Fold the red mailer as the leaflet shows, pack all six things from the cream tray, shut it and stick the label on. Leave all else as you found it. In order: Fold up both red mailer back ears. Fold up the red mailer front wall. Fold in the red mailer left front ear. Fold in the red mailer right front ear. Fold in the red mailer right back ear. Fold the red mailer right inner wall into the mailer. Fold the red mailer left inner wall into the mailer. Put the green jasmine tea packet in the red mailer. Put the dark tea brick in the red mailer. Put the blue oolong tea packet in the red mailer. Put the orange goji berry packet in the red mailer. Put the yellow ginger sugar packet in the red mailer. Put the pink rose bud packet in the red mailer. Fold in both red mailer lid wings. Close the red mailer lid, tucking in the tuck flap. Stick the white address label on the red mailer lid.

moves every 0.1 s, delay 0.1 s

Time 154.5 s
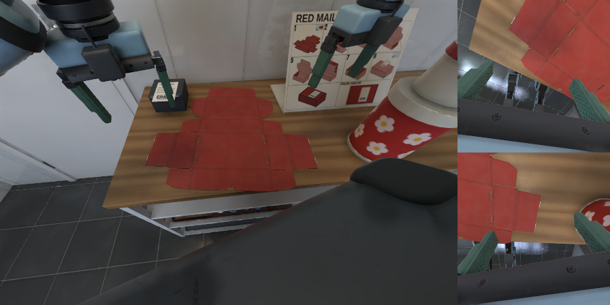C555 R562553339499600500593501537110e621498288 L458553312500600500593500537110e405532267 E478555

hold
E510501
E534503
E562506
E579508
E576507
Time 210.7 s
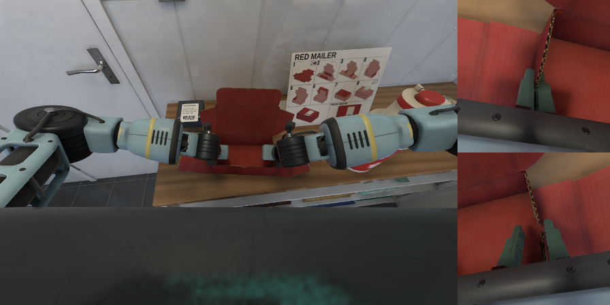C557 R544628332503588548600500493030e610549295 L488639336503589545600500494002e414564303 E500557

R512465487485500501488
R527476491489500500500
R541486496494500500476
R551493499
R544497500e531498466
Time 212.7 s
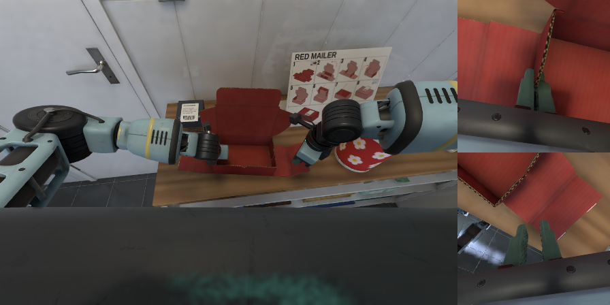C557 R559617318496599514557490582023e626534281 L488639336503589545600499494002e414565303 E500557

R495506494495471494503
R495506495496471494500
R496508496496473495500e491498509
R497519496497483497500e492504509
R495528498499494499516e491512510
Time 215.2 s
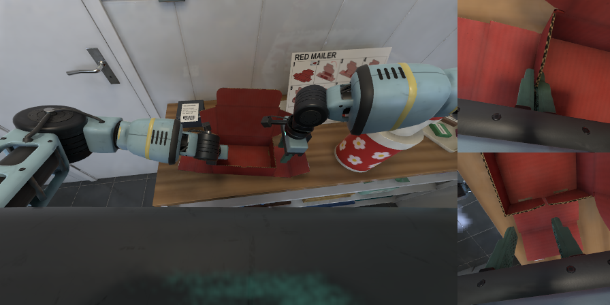C557 R548616324500600505506495600051e613532292 L488639336503589545600500494002e414564303 E500557

R501500501500500500493
R508501502502510501500e508497494
R518501504503522503493e517499487
R524501504504529505500e524503481
R525500505505530506492e524504479
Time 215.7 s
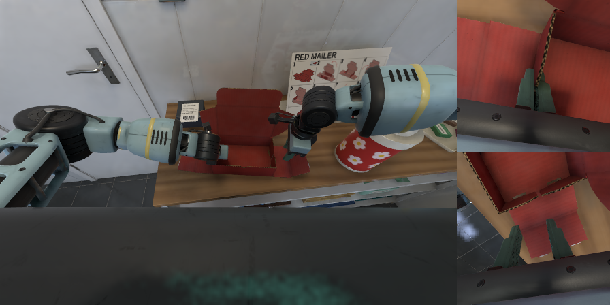C557 R554616325498600509533492594037e619532287 L488639336503589545600500494002e414564303 E500557

R524500505505530506500e522502479
R525500505504530505493
R525501505504530505500
R525500505504530505492
R525500505504530506500
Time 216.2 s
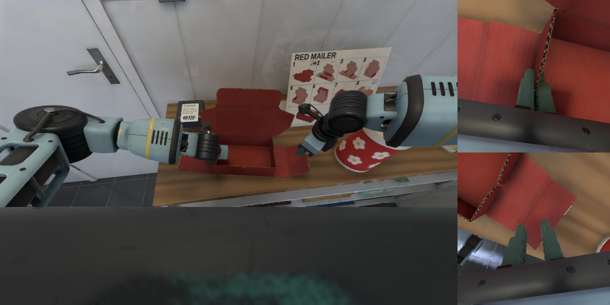C557 R566616327496598519575491565015e628535279 L488639337503589545600500494002e414565303 E500557

R525500505504530506495
R525501505504530505500
R525501505505530505493e511503483
R523503504505529505500
R519506504504527505500
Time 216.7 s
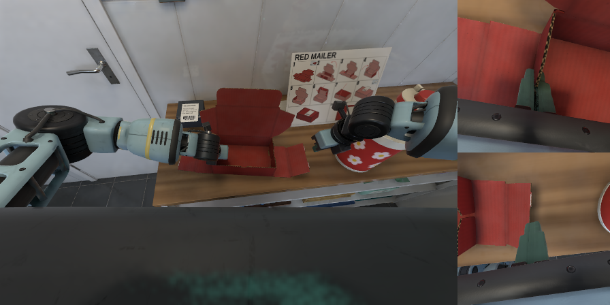C557 R581616329500596529600498509000e637538266 L488639336503589545600500494002e414564303 E500557

R513515503502518503500
R507523502
R501530501
R498532501500499500500e494508511
R494526501
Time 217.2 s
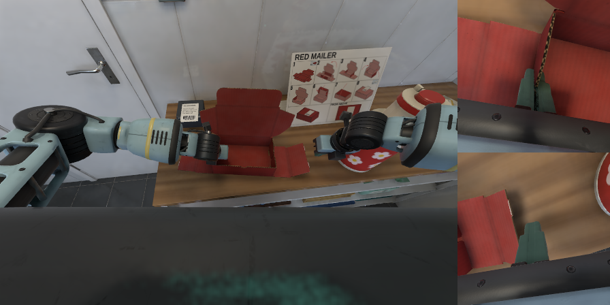C557 R584628329502595531600500493000e636543268 L488639336503589545600500494002e414564303 E500557

R490517502
R487506502
R486495502
R485490502
R485489502
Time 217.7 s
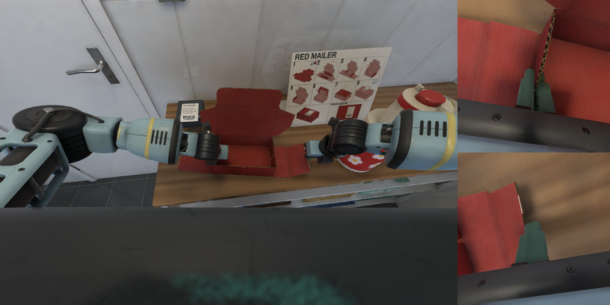C557 R579630330502595531600500494000e633544272 L488639336503589545600500494002e414564303 E500557

R483492502
R481494502
R479492502
R478487502500500500514
R478484502500500500509e490490512
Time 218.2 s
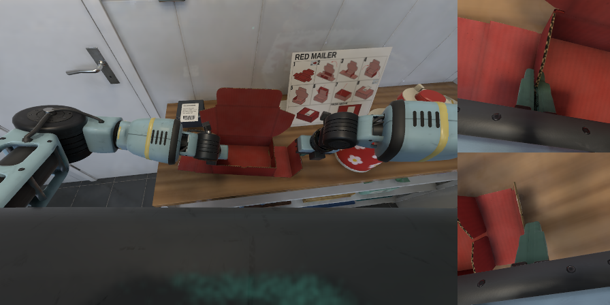C557 R569625330502595531600500494000e629542277 L488639336503589545600500494002e414564303 E500557

R480483502500500500527e490489511
R481484502e489490511
R483487502500500500531
R484489502
R484492502500500500526
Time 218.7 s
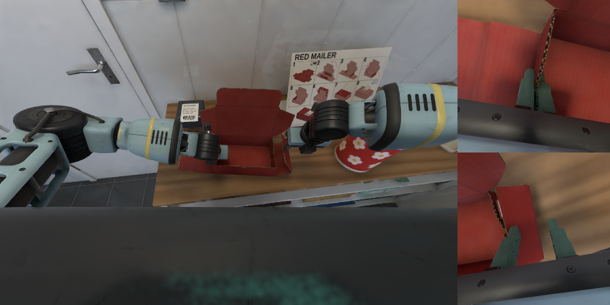C557 R559617331502595531600500494047e624538284 L488639336503589545600500494002e414564303 E500557

R483496503
R482500503500500500526
R483504502
R483508502500500501514
R483512502
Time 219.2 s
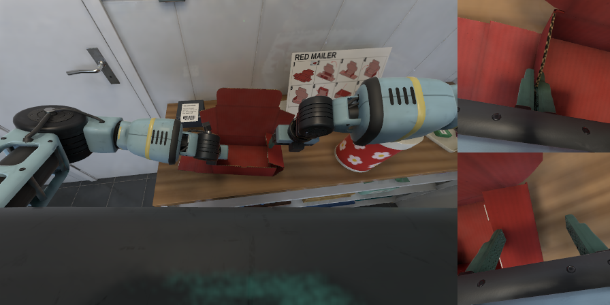C557 R550616332502595531600500493094e617538289 L488639336503589545600500494002e414564303 E500557

R482515502500499500494e483505513
R485519502
R490522501500500500482
R493521502502500500500
R494516504505499500477
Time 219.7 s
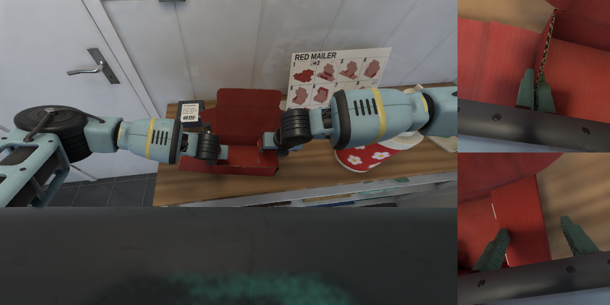C557 R542625332502595532600500494071e610542295 L488639337503589545600500494002e414565303 E500557

R495514505508500500500
R498515506510500499473
R502517508513500499500e497514501
R505520508516499499500e500518499
R503517507512499500500 L499511499
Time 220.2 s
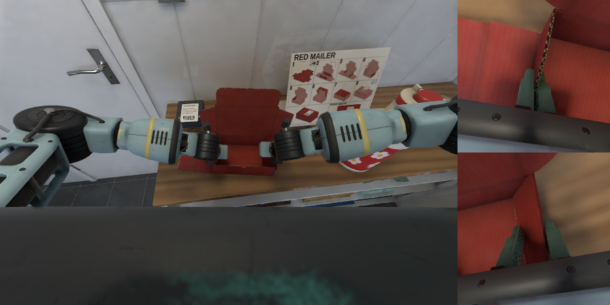C557 R542632335503587549600500494031e607549297 L488639337503589545600500494002e414565304 E500557

R502508504
hold
hold
R504502501500500499490
R506503501500500499490
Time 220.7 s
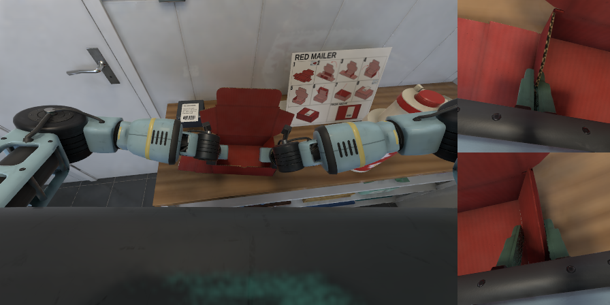C557 R542635336503583556600501494030e608553296 L488639337503589545600500494002e414565303 E500557

R508503501500500500490
R508504501499500500490
R508504501499501499490
R506503501499501498490
R506502501499501498491
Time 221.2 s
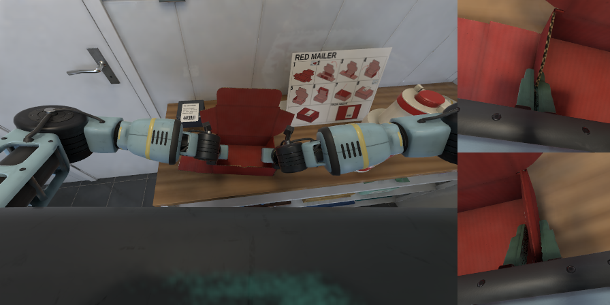C557 R544635336502583556600502494017e610553295 L488639337503589545600500494002e414565303 E500557

R505502501500500499492
hold
R505503501
hold
R504504501
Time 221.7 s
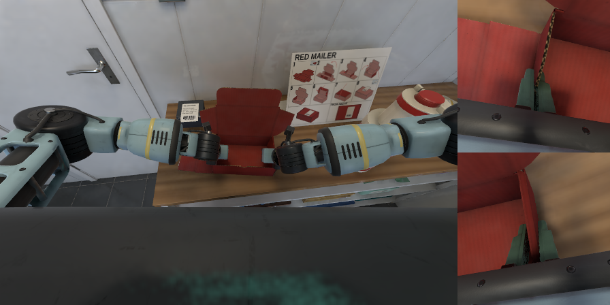C557 R544636336502582557600502494014e610553295 L488639337503589545600500494002e414565303 E500557

R504505501499500498490
R504508501
R503511501499500499496
R503515501
R503519501
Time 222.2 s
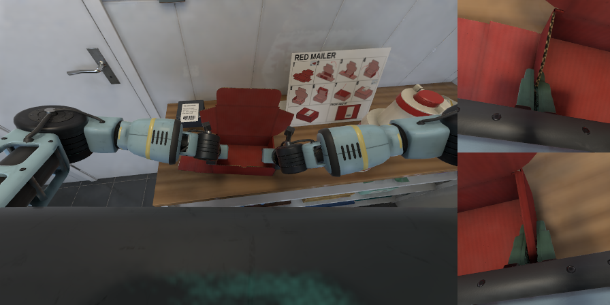C557 R545636336502582557600502494010e610554295 L488639337503589545600500494002e414565304 E500557

R503522501e494508503
R503523500
hold
hold
R502521501
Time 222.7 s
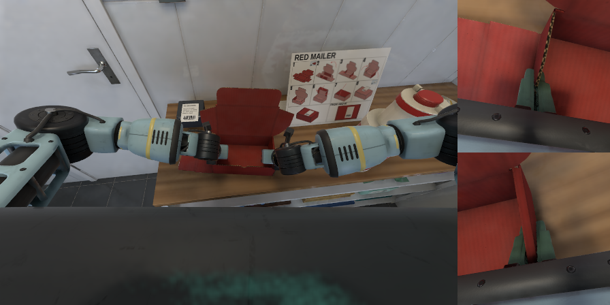C557 R545637336503582557600501493009e610554296 L488639337503589545600500494002e414565304 E500557

R502520501
hold
R502519501499499499495
R502516501
R502512501499499500514
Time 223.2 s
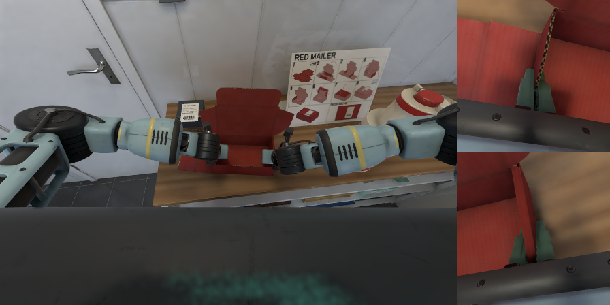C557 R545638336503583556600500493008e609554296 L488639337503589545600500494002e414565304 E500557

R502507501499499500506
R502502502
R502497503
R502494503
R502494502
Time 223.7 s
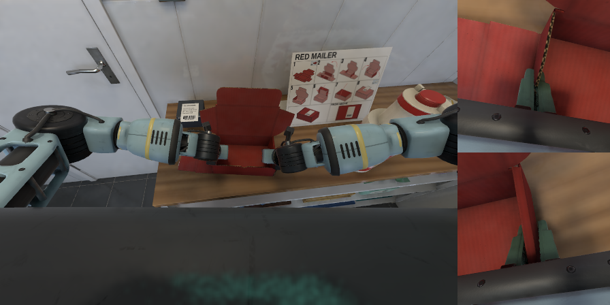C557 R545637335503584555600500494015e610553295 L488639336503589545600500494002e414564303 E500557

hold
hold
R501501501500500499494
hold
hold
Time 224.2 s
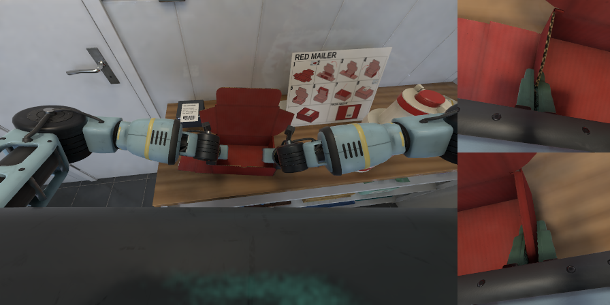C557 R545635335503583556600500495010e610553294 L488639336503589545600499494002e414564303 E500557

R502501501500501500497
R502501501500501500495
R502500501500500500500
R501500501500500500507
R501501501
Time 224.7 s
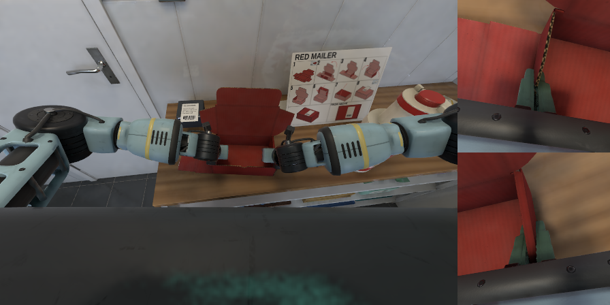C557 R545635336504583556600500494008e610553295 L488639336503589545600499494002e414564303 E500557

R501502501
R502503501
R502503501
R502505501
R501508501
R501511501e497502502
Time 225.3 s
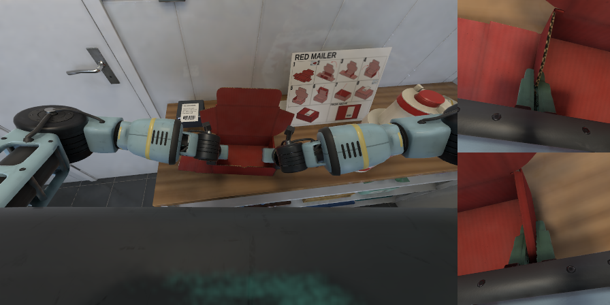C557 R545636336503583556600501494009e610554295 L488639337503589545600500494002e414565304 E500557

R502514501
R502515500
R502516500498499500514
R501517500
R501517500
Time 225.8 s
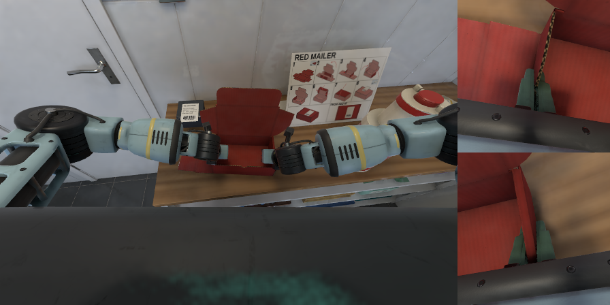C557 R545637336503582557600501493010e610554295 L488639337503589545600500494002e414565304 E500557

R502515501500500499487
R502515502
R502515502
R502516503503500499497
hold
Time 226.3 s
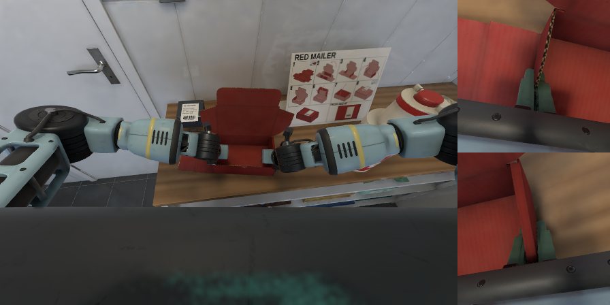C557 R545639336502584554600501494011e609554296 L488639337503589545600500494002e414565304 E500557

hold
R501511502503500499504
R500507502503500499508
R499502503
R499497503503500499503
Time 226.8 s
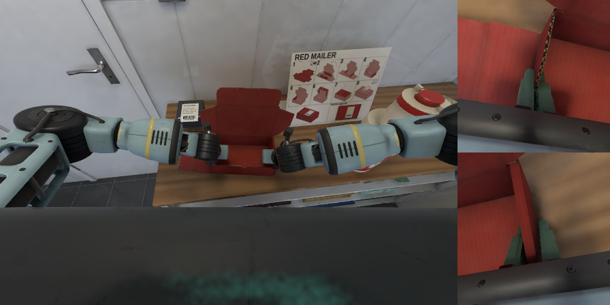C557 R545638335503584553600501494017e609554295 L488639337503589545600500494002e414565304 E500557

R498493503
R498491502
R499494501
R500498501501500500500
hold
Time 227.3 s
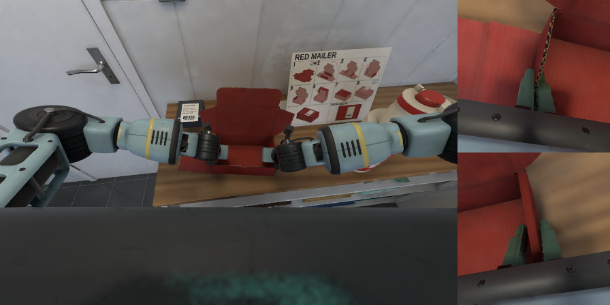C557 R544635336503583556600500494020e610553295 L488639336503589545600500494002e414564303 E500557

R500501501500500500490
hold
hold
R499502500500500500497
R499502500500500500494e498497502
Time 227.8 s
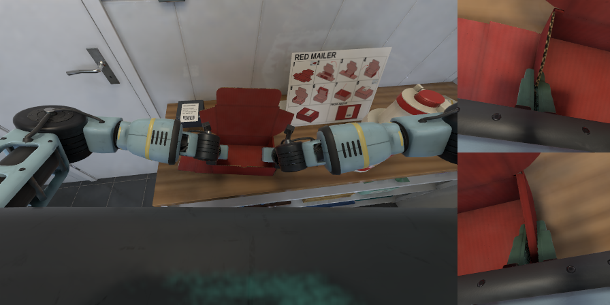C557 R545635336503583556600500494009e610553295 L488639337503589545600500494002e414564303 E500557

Re497497502
hold
R498503501
R498504501500499500514
R498505501
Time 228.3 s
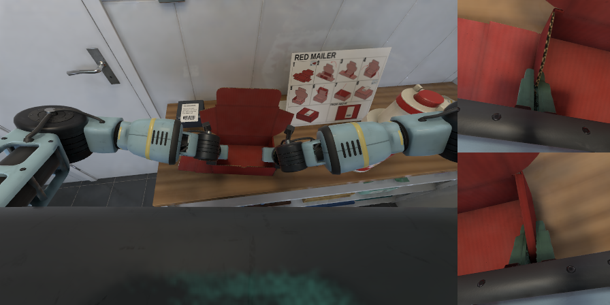C557 R545635336503583556600500494009e609552295 L488639337503589545600500494002e414565304 E500557

R498507501
R500506501500500500487
R500508501
R501509501
R499511501
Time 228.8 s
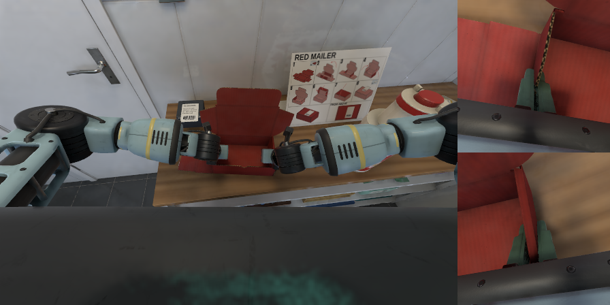C557 R545637336503583556600500494011e609554296 L488639337503589545600500494002e414565304 E500557

R499514500
R498516500499499500497
R498517500
R498518501500499500503
R498518501
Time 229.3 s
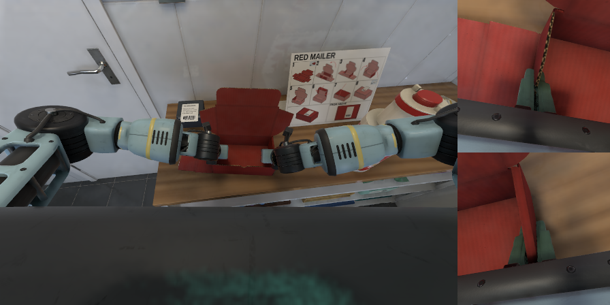C557 R545639336503583555600501493013e609555296 L488639337503589545600500494002e414565304 E500557

R499517501
R499517502
hold
hold
R500512502
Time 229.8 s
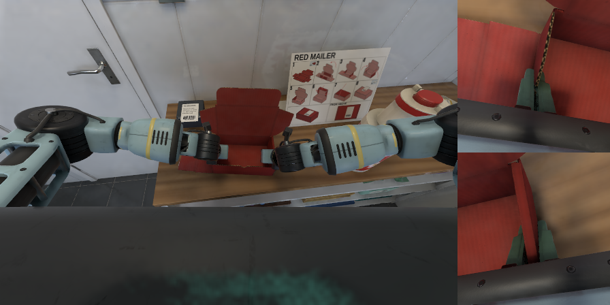C557 R544639336502584554600501494013e609555296 L488639337503589545600500494002e414565304 E500557

R501508502
R501503502 L498507499
R501499503e498499502 L498503499
R501495503
R501493502
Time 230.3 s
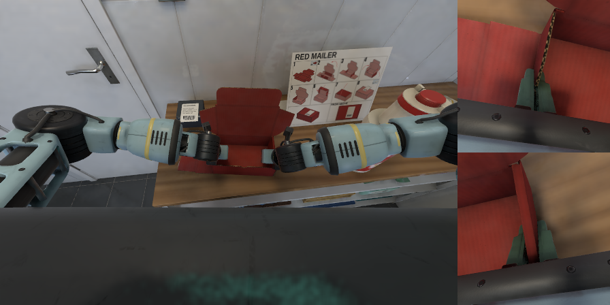C557 R545637335503584554600501494013e609553294 L488639336503589545600500494002e414564303 E500557

R501494502
hold
hold
hold
L499501499
R500502499
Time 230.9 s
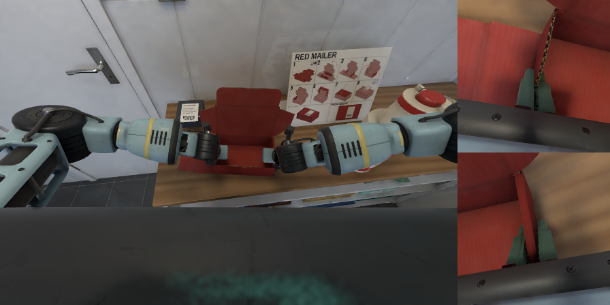C557 R545635336503583556600500494013e610552294 L488639336503589545600500494002e414564303 E500557

R500506499 L500500500
R500512499
R501514500
R501514500
R502513500
